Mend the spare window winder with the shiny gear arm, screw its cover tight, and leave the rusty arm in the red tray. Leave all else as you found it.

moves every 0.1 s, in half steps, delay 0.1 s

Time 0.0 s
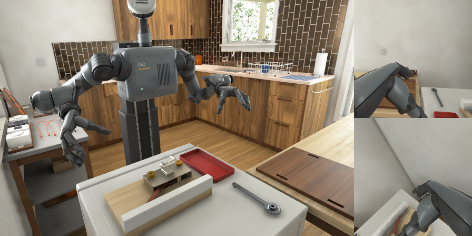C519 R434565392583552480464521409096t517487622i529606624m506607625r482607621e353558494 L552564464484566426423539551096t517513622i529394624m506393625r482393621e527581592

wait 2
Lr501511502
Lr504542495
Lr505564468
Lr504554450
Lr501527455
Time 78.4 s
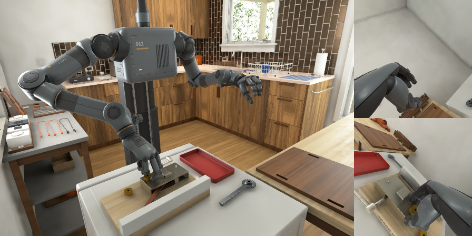C519 R469599402500600501575501434036t517521624i526573625m506573625r487540567e368529447 L575554468515565425487576563036t517479624i526427625m506427624r487460567e527555598

R495500493500532500500
R497502495500528500500
R498504498500520500500
R500504500500512500500
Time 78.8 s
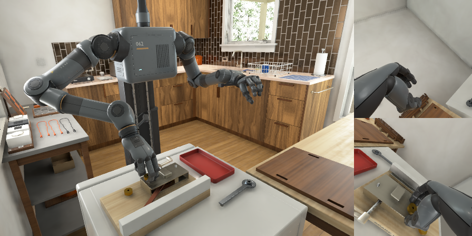C519 R468600401500600501557501418036t517521624i526573625m506573625r487540567e370537451 L576554468515565425487576563036t517479624i526427625m506427624r487460567e527555598

hold
hold
R502500500t500502500i500498500m500498500
R502500498t500506500i499493500m500493500
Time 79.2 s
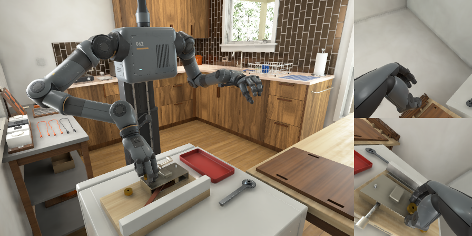C519 R468600401500600501554501416035t517521624i526572625m506573625r487540567e370538451 L576554468515565425487576563036t517479624i526427625m506427624r487460567e527555598

R502498498i499490500m500489500
R502498498500498500500t500505500i500495500m500495500
Rt500499500i500496500m500495500
Rt502519494i499491497m500492496r500500499
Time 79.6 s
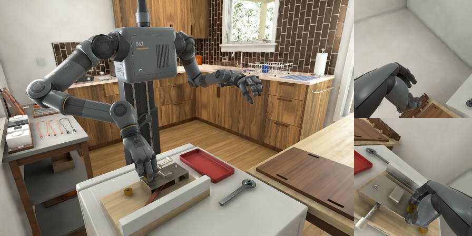C519 R468600401500600501555501417023t517525624i525565625m506565625r487540567e370538451 L576554468515565425487576563036t517479624i526427625m506427624r487460567e527555598

R500500500500498500500t505538484i499482493m500483492r500500497
Rt507549471i498475488m500477486
R500498500500496500500t507546473m500477487r500500497
R500498500500494500500t507546473i498474488m500475487r500500497
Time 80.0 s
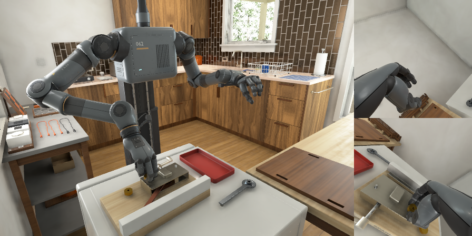C519 R469600401500600501557501418015t517531622i525562624m506563624r487540564e370537451 L576554468515565425487576563036t517479624i526427625m506427624r487460567e527555598

R498498498498490500500t506544475i498475489m500476487r500500497
R498498498498486500500t505540479i498478491m500479490r500500497
R498498500500480500500t504535484i499482493m500482492r500500497
R498498498500476500500t503529489i499485495m500486494
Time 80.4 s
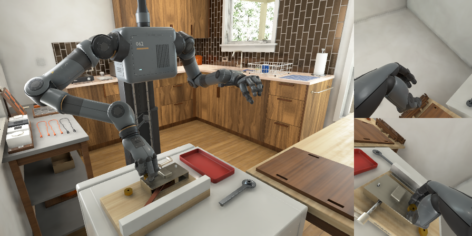C519 R468600401500600501565500424016t517531623i525562624m506564624r487540560e369534449 L576554468515564425487576563036t517479624i526427625m506427624r487460567e527555598

R498498498500468500500t502521492i499489496m500489495r500501497
R498498498500462500500t502514496i499493498m500492497
R500500500500454502500t501510498i500495499m500494498
R500498500498452500500t501513497i499493498m500493497r500501499
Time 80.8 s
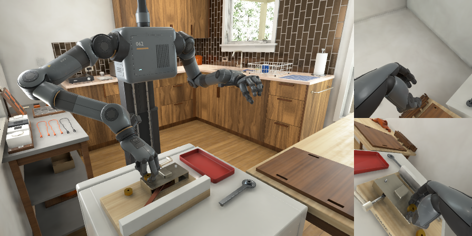C519 R468600401499600501583501445018t517529623i525563624m506564624r487541557e368526444 L576554468515564425487576563036t517479624i526427625m506427624r487460567e527555598

R498498498500468500500t501518494i499490497m500490496
Rt502521493r500501499
Rt502523492i499488496m500488495
Rt502526490i499487495m500487494
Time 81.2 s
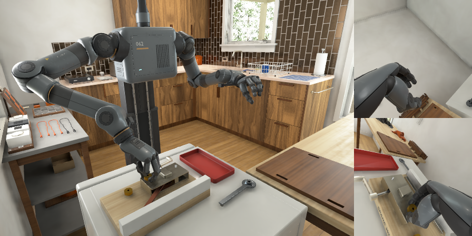C519 R468600401499600501590501457017t517529623i525562624m506563624r486542556e368520441 L576554468515565425487576563036t517479624i526427625m506427624r487460567e527555598

R500498498500498500500t502527490i499486495m500486494
R500498498498478500500
R498498498498458500500
R497498495498444500500t502525491i499488496m500487495
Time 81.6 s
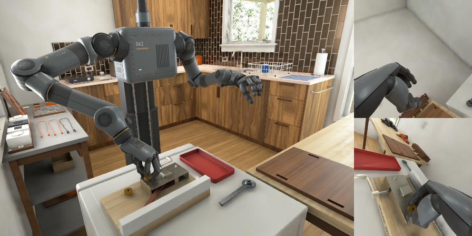C519 R468600401500600500595501467016t517530623i525562624m506563624r486543556e368519440 L575553468515564425487576563036t517479624i526427625m506427624r487460567e527555598

R497498493498438502500t502523492i499489496m500488495
R498498491498434502500t501521493i499490496m500490495
R498500491500424502500t501519494i499490497m500490496
R499500494500414502500t500518494i499491497
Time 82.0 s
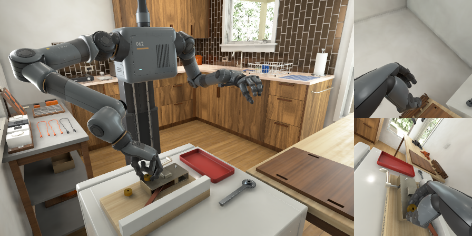C519 R468600401499600500599501514017t517530623i525563624m506563624r486543556e374510433 L576554468515564425487576563036t517479624i526427625m506427624r487460567e527555598

R501500496500406502500t501519494i499489497
R501500496500398502500t501520493i499488496m500489495
R501500496500394502500t501522493m500488495
R503502496500394502500t501522492
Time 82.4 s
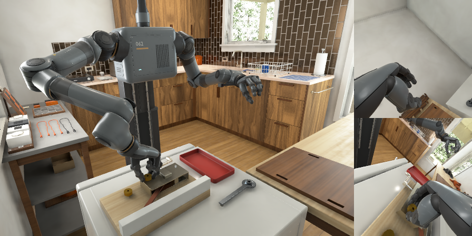C519 R468599401500600500566500575017t517530623i525563624m506564624r486543556e386517427 L575553468515565425487576563036t517479624i526427625m506427624r487460567e527555598

R502502498498394502500i499487496e589516474
R502502500498394502500t501523492
R504502501497392504500 L502500500
R506502501497394504500e568500488
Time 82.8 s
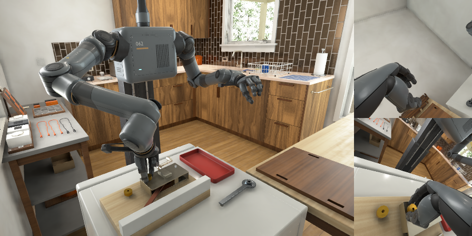C519 R468599400501600500483500599017t517530623i525562624m506563624r486543556e407522421 L575553468515565425487576563036t517479624i526427625m506427624r487460567e527555598

R505502503499420504500t501522492i499489496
R504502503500462502500t500521493m500489495
Rt500519493i499490496
Rt500519494i499490497m500490496
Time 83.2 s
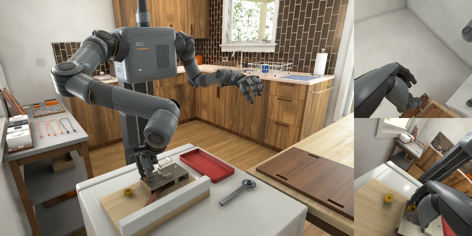C519 R468599400500600501450499587017t517529623i525562624m506563624r486543556e412521420 L576553468515565425487576563036t517479624i526427625m506427624r487460567e527555598

L500500500
R504502503500498500500t500510498i500496499m500495499
R504502503500494500500t500501500i500501500m500500501
R504502503500492500500t500499500m500501500
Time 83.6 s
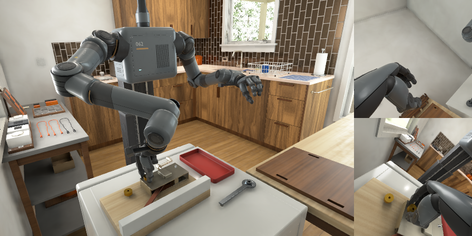C519 R468599400500600501449499586018t517529623i525562624m506564624r486543556e412521420 L575553468515565425487576563036t517479624i526427625m506427624r487460567e527555598

R504500503500492500500t500499500i500502500m500502500
R502498502500522500500t499498500i500502500m500502499
R502498502500570500500t499497500i500503500m500503500 L500500500
R498498502502602500500t500493500i501508500m500507500r500499504
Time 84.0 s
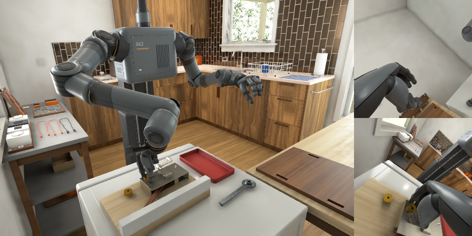C519 R469599400500600500458500591023t517526624i525566625m506566624r486543556e412521420 L576554468515565425487576563036t517479624i526427625m506427624r487460567e527555598

R496498499502612498500t500494500i501508500r500498506e428492512
R496498499502612498500t500496500m500505500r500497507
R498498500502614498500i500502500r500499506
R500498502502612498500i500499500r500500505
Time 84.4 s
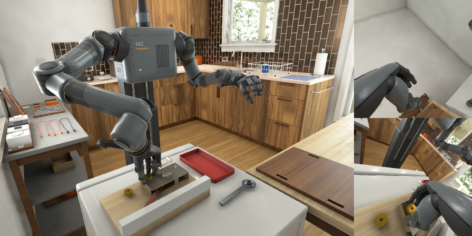C519 R468599400499600500539500592036t517521624i526574625m506572625r487540562e398520423 L575553468515565425487576563036t517479624i526427625m506427624r487460567e527555598

R500498502500610498500i500499500e411466533
R498498502500602498500
R497500504501590496500
R499500504501582496500
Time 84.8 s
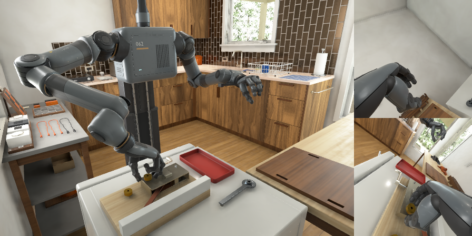C519 R468599400499600500595501530036t517520624i526573625m506573625r487540566e377512431 L575553468515564425487576563036t517479624i526427625m506427624r487460567e527555598

R501500504500576498500
R505498507500570498500e465508529
R506500509503568496500e462554547
R506502509501574496500e467608571
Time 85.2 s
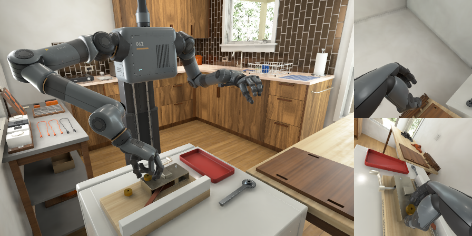C519 R468598400499600501598501482036t517520624i526573625m506573625r487540566e372511435 L576554468515565425487576563036t517479624i526427625m506427624r487460567e527555598

R501502504500586500500e482636588
R496502499500600500500 L500500500
R497500495498606500500
R499502496498612502500
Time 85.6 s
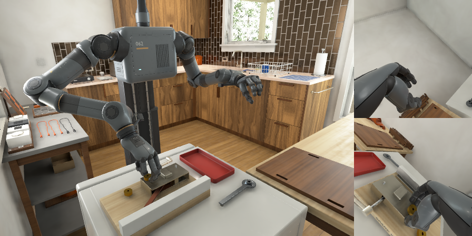C519 R468599401500600502566501425036t517520624i526573625m506573625r487540566e368535451 L575553468515565425487576563036t517479624i526427625m506427624r487460567e527555598

R500504498500614502500e586600540
R502506498500614500500
R502506498500614500500
R502504500500596502500
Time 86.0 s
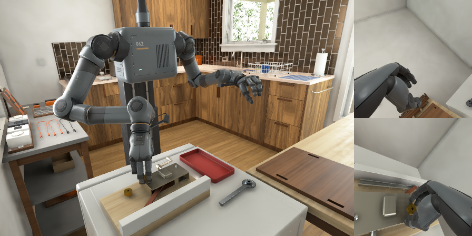C519 R469599400501600501478501402036t517520624i526573625m506573625r487540566e391560462 L575553468515565425487576563036t517479624i526427625m506427624r487460567e527555598

R502502502499552504500e561522503
R501500504500516502500
R498500502
hold
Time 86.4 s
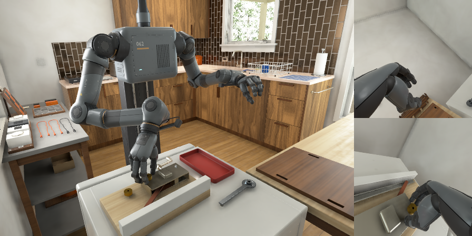C519 R469599401500600500456500410036t517520624i526573625m506573625r487540566e399563462 L576554468515565425487576563036t517479624i526427625m506427624r487460567e527555598

R500500500
hold
hold
R502500500
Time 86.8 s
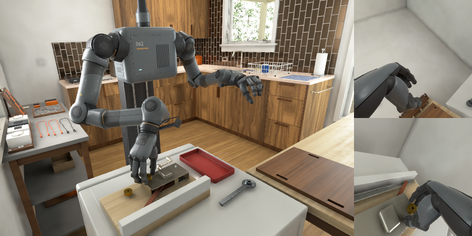C519 R469599401500600500456500410036t516520624i526573625m506573625r487540566e399563462 L576554468515565425487576563036t517479624i526427625m506427624r487460567e527555598

hold
Rt501500500
hold
Rt500502500i500498500m500498500
R500500500500498500500t500508500i499493500m500495500
R498500498500494500500t500507500
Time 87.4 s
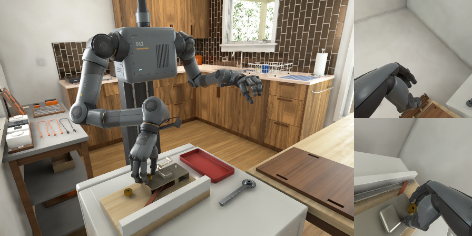C519 R469599401500600500456500410036t517520624i526573625m506573625r487540566e399563462 L576554468515565425487576563036t517479624i526427625m506427624r487460567e527555598

R498500498500492500500t500505500m500495500
R498500498500492500500t500504500i500495500m500495500
R498500500500492502500t500504500m500495500
R498500500500492502500t500509498i500495499m500496499
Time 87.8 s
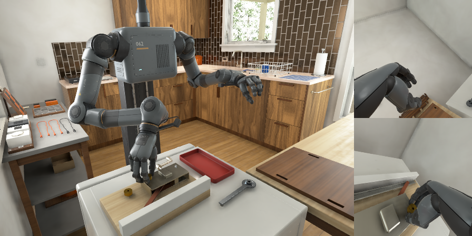C519 R469599400500600500462500408022t517527624i525565625m506566625r487540566e397562462 L576553468515565425487576563036t517479624i526427625m506427624r487460567e527555598

R498500500500492500500t502526491i499488496m500489495r500500497
R498500500500490500500t505540481i498481492m500482491
R498500500500460500500t504534484i499483493m500484492
R498498500500420500500t503533486i499483494m500484493r500500497e413454484
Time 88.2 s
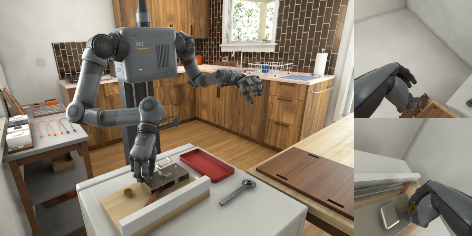C519 R469599401500600500467500406016t518530623i525563624m506564624r487541564e396562462 L576554468515565425487576563036t517479624i526427625m506427624r487460567e527555598

R498498500498396500500t503530488i499485495m500485494
R498496502498392500500t502527489i499486495m500486494r500500497
R498496502498392502500t502523492i499489497m500489496r500500497
R498498500498394502500t501516495i499491498m500492497
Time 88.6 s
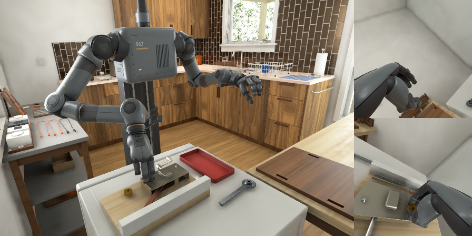C519 R469600401499600501543501410016t518531623i525563624m506564624r487541561e373545456 L575553468515564425487576563036t517479624i526427625m506427624r487460567e527555598

R500496500500398500500t500512497i500494499m500494498r500501497
R500498500500406498500t499508498i500495499m500495499
R498498498500412498500t499506499i500497499m500496499r500501498
R497498495500420500500t500505499i500498499m500497499r500501499
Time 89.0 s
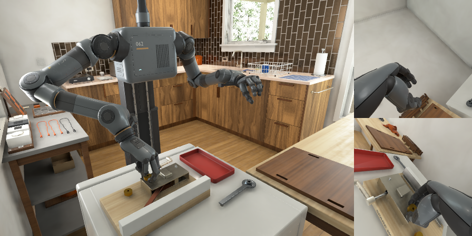C519 R468600401499600500589501455018t517529624i525563625m506565625r487541558e368528446 L575553468515564425487576563036t517479624i526427625m506427624r487460567e527555598

R497498493498424502500t500504499m500498499r500501500
R497498493498420502500r500500502
R497498493500412502500t499507498i500496499m500496498
R499500494500406500500t499511497i499493498m500494498r500500501
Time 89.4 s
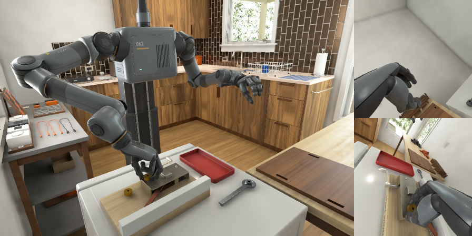C519 R468600401499600500598501521019t518529624i525564625m506565625r487542558e376517433 L576553468515564425487576563036t517479624i526427625m506427624r487460567e527555598

R501500494500400500500t500517495i499489497m500490496
R501500496500392502500t500521493i499487496m500488496r500501499
R503500496500392502500i499487496m500488495r500501498
R503500496500392502500i499488496
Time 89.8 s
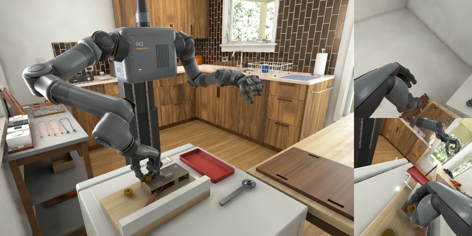C519 R468599400500600500564500576017t518531623i525564625m506565625r487542559e388523428 L575553468515564425487576563036t517479624i526427625m506427624r487460567e527555598

R502500498497390504500t501518494i499489497m500490496
R502502498497392504500t500517494i499490497m500491496
R502502500498390502500t500516495i499491498e571494484
R502502500498406502500t500515495i499492497m500492497
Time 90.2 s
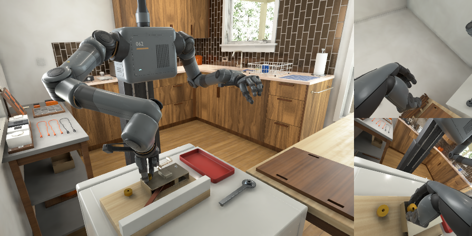C519 R468599400501600501480499598017t517530623i525563625m506564624r486543557e409525422 L575553468515565425487576563036t517479624i526427625m506427624r487460567e527555597

R504500501500450502500t501516495
R502502500500484502500
R502502500t501519494i499491497m500491497
Rt502523492i499489497m500489496
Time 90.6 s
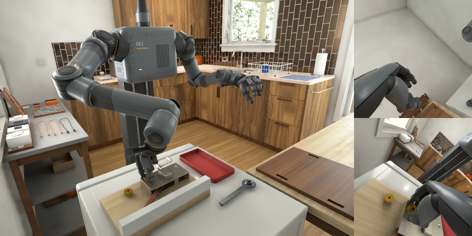C519 R468599400500600501450499587017t517530623i525563624m506564624r486543557e412524422 L575553468515565425487576563036t517479624i526427625m506427624r487460567e527555598

Rt502524491i499488496
Rt501515496i499493498m500493498
R502500500500496500500t500502500i500499500m500499500
R502500502500492500500t500499500i500501500m500501500
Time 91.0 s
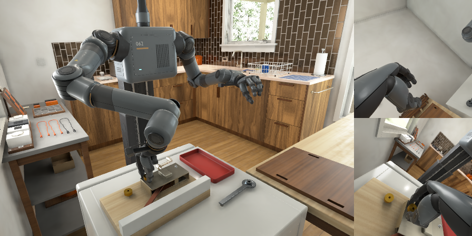C519 R468599400500600501450499587017t517530623i525563624m506564624r486543557e412524422 L575553468515565425487576563036t517479624i526427625m506427624r487460567e527555598

R502498502500492500500t500498500i500502500m500502500e503492496
R502498500500510500500t499498500i500502500m500502500e497482493
R500496500500556500500t499498500i500503500m500503500e476486497
R498496500500594500500t499493500i501507500m500507500r500499503
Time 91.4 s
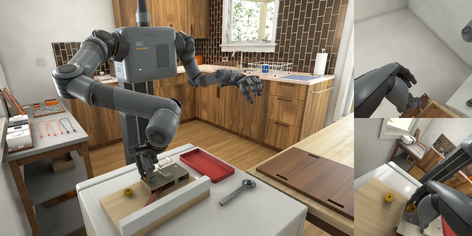C519 R468599400500600501449499586022t517527624i525565625m506566625r486543557e412522421 L576554468515565425487576563036t517479624i526427625m506427624r487460567e527555598

R496496497502612498500t500494500i501508500r500499505
R496498497502612498500r500499505
R498498500500614498500i500502500r500499505
R498498500500614498500r500499505
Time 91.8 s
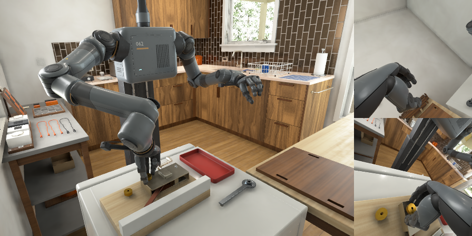C519 R468598400499600500522500598035t517521624i526573625m506573625r487542561e400522423 L576553468515565425487576563036t517479624i526427625m506427624r487460567e527555598

R498496500501614496500r500499504
R500496502501608496500e415462533
R500498502501600496500
R500500502503590496500
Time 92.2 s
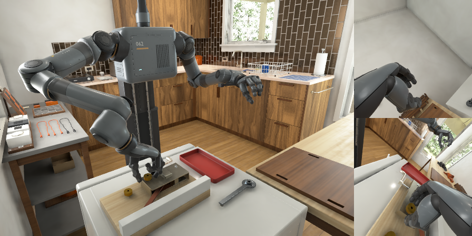C519 R468598400499600500587501550036t517520624i526573625m506573625r487541566e381517430 L575553468515565425487576563036t517479624i526427625m506427624r487460567e527555598

R500498502503582496500
R503498507500576498500e460512537
R504498509500572498500e462564555
R503500507500580498500e469596569
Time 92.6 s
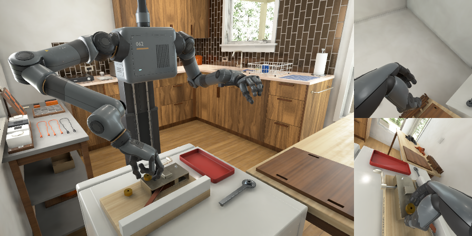C519 R468599400498600501599502489036t517520624i526573625m506573625r487541566e371514436 L576554468515565425487576563036t517479624i526427625m506427624r487460567e527555598

R500500500500588498500
R500500498498596498500
R501500496498606500500
R501502496498614500500
